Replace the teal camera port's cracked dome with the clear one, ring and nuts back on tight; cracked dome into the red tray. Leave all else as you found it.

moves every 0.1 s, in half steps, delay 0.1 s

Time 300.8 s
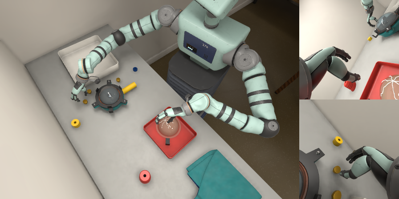C561 R409727379500600499428499431036t512515605i518564606m503564605e458695461 L519707335456585473585550517054t513494604i518427606m503428605e625687322

R503510501 L458510604494532495500
R503506501 L456510603492532496500
L455510604493532497500e419508512
L456508605493534497500
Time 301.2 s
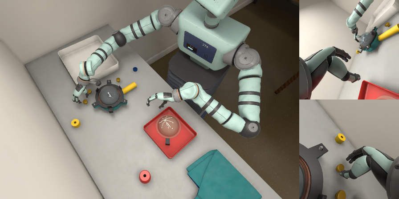C561 R409732379500600500428500430036t512515605i518564606m503564605e459697461 L508710361453586479588545490054t513494604i518427606m503428605e608692323

L458508604492534498500
L456510603492532498500
L458508602492532498500
L458508602492534498500
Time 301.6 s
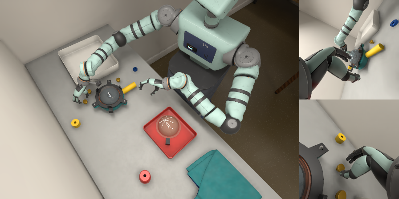C561 R409732379500600500428500430036t512515605i518564606m503564605e459697461 L497713384451586486584542465054t513494604i518427606m503428605e589693328

L459508596490538500500
L466510584488542501500
L475522551488542501500
L484536519489538502500
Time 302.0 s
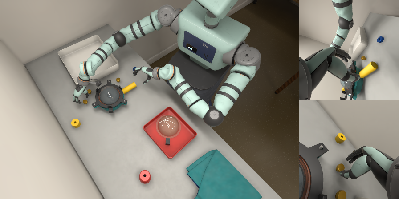C561 R409732379500600500428500430036t512515605i518564606m503564605e459697461 L488716405448585492570537439054t513494604i518427606m503427605e573690336

L488544501494524502500
L487546495
L491536497
L497522499
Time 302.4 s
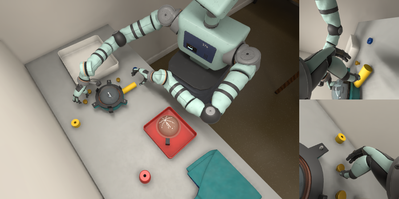C561 R409732379500600500428500430036t512515605i518564606m503564605e459697461 L484725408447585498558534426054t513494604i518427606m503427605e570688338

L500512500
L500504500
hold
hold
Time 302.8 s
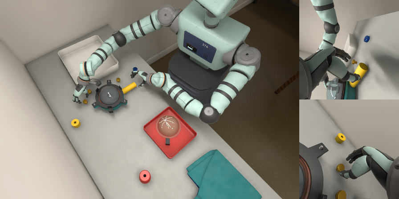C561 R409732379500600500428500430036t512515605i518564606m503564605e459697461 L483729408447585498558534426054t513494604i518427606m503427605e570690339

hold
hold
R504496499
R506496498 L504496499
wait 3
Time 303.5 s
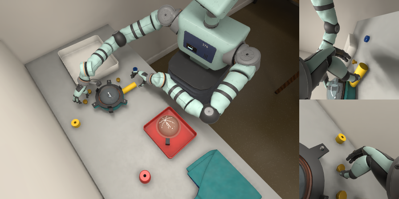C561 R409732379500600500428500430036t512515605i518564606m503564605e459697461 L484729408447585498558534426054t513494604i518427606m503427605e570690339

R503512501 L492516498500502500500
R506528501 L482536498
R506528501 L479538498
R503516501 L482532498501500502500
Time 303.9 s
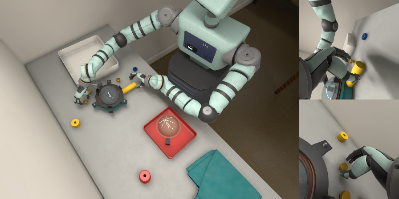C561 R410737379500600500428500430036t512515605i518564606m503564605e459699461 L480735407447585498557534425054t513494604i518427606m503427605e569692340

R504508499 L489522498
R506504501 L494512499
L498506501
R503496501502500499500 L500502500
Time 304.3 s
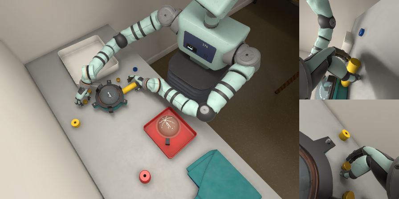C561 R410739379500600500428500430036t512515605i518564606m503564605e460700461 L477739407447585499557535425054t513494604i518427606m503427605e568695343

hold
hold
hold
R501498502498500501500t500504500i500496500m500497500
Rt500506500i500493500m500495500
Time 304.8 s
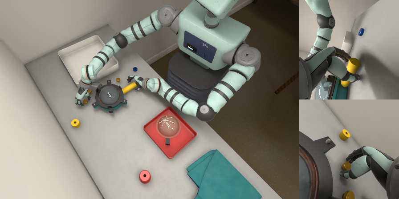C561 R410739379501600500428501430036t512515605i518564606m503564605e460700461 L477739407447585498557534425054t512494604i518427606m503427605e567695343

Rt500506500
Rt500505500i500493499m500495500 Lt501501501
Rt500505500i500493499m500495500
Ri500493500m500495500
